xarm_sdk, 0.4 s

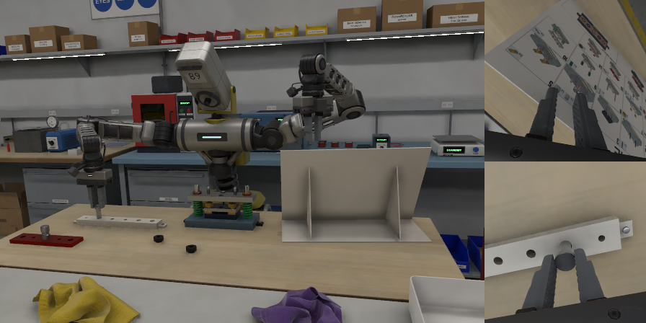R 370 -334 70, 0 0 -100, 2 -100 0, 22. L 334 395 296, 0 0 -100, -66 75 0, 19. Base. Camera 1564 522 467, -95 -27 -19, -26 96 -4
right.set_servo_cartesian([370.4, -334.0, 70.0, -180.0, 0.1, 1.1])
right.set_gripper_position(170)
left.set_servo_cartesian([333.6, 394.8, 295.8, 179.9, 0.3, -138.9])
left.set_gripper_position(150)
base.move(0.0, 0.0, 0.0)

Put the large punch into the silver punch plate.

right.set_servo_cartesian([368.8, -323.8, 145.3, -179.9, 0.0, 1.0])
right.set_gripper_position(0)
left.set_servo_cartesian([333.5, 395.0, 295.9, 179.9, 0.3, -138.9])
